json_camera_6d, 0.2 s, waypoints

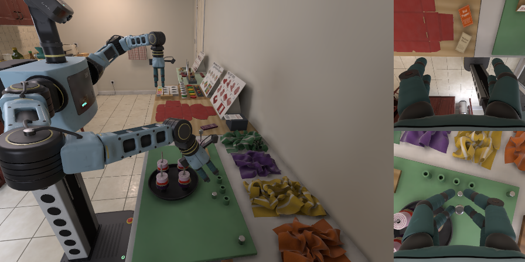R 44 146 658, 46 67 58, 38 45 -81, 13, tips 19 -15 131, 19 15 131, -19 17 131, -19 -16 131. L -210 -280 1070, -3 88 48, 14 48 -87, 112, tips 19 66 131, 19 -66 131, -19 -66 131, -19 66 131. Base. Camera 1444, 2 -88 -48
{"right": {"position": [0.044, 0.146, 0.658], "rotation": [0.805, -0.591, 0.052, 0.379, 0.446, -0.811], "gripper": 0.013, "thumb": [0.019, -0.015, 0.131], "index": [0.019, 0.015, 0.131], "middle": [-0.019, 0.017, 0.131], "ring": [-0.019, -0.016, 0.131]}, "left": {"position": [-0.210, -0.280, 1.070], "rotation": [0.990, -0.044, 0.134, 0.139, 0.478, -0.867], "gripper": 0.112, "thumb": [0.019, 0.066, 0.131], "index": [0.019, -0.066, 0.131], "middle": [-0.019, -0.066, 0.131], "ring": [-0.019, 0.066, 0.131]}, "base": [0.000, 0.000, 0.000]}

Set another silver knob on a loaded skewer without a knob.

{"right": {"position": [-0.007, 0.103, 0.671], "rotation": [0.809, -0.585, 0.056, 0.382, 0.452, -0.806], "gripper": 0.014, "thumb": [0.019, -0.015, 0.131], "index": [0.019, 0.015, 0.132], "middle": [-0.019, 0.012, 0.131], "ring": [-0.019, -0.013, 0.130]}, "left": {"position": [-0.210, -0.280, 1.070], "rotation": [0.990, -0.045, 0.134, 0.139, 0.477, -0.868], "gripper": 0.112, "thumb": [0.019, 0.066, 0.131], "index": [0.019, -0.066, 0.131], "middle": [-0.019, -0.066, 0.131], "ring": [-0.019, 0.066, 0.131]}, "base": [0.000, 0.000, 0.000]}
